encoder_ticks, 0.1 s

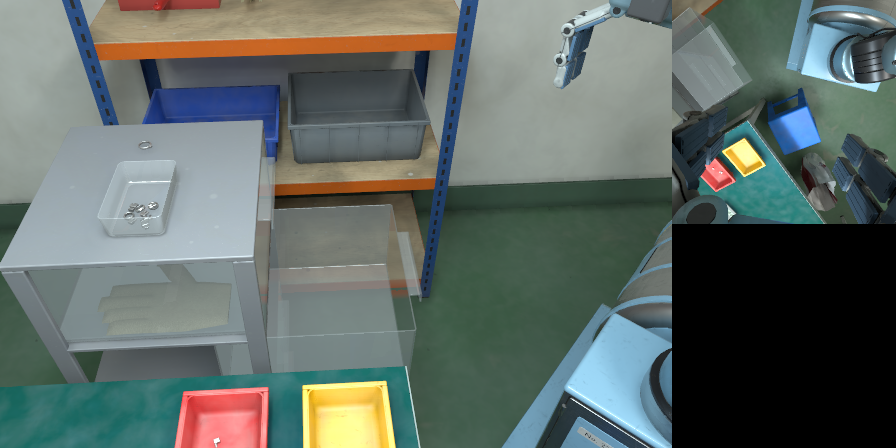R joints 60 -24 68 0 89 -60, 420 -268 1186, 0 0 -100, 0 100 0, 120. Camera 1042 -136 1513, -54 -49 -68, -67 75 -1
2727,1780,2819,2054,3066,1369,120

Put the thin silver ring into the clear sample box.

2724,1780,2819,2053,3066,1372,111
